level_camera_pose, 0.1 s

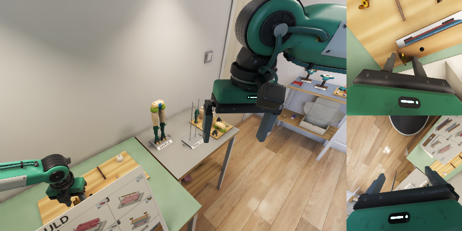R 132 233 261, 0 100 0, -100 0 -2, 110. L -383 643 327, 0 100 0, 99 0 17, 46. Base. Camera 1480, 0 57 82, 100 0 0
R533558315500600500400500498110 L404661332500600500599500517046 B500500500

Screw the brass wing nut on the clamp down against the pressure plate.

L404661332500600500576500565046
